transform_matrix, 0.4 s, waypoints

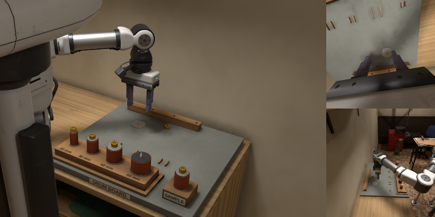R 747 33 921, 0 0 -100, 1 100 0, 58. Base. Camera -163 -486 1455, 80 38 -46, 46 -89 7
matrix: -1.000 0.011 -0.003 0.747 0.011 1.000 -0.004 0.033 0.003 -0.004 -1.000 0.921; gripper: 0.058
base: 0.000 0.000 0.000

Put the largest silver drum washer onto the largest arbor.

matrix: -1.000 0.011 0.004 0.782 0.010 1.000 -0.001 0.054 -0.004 -0.001 -1.000 0.896
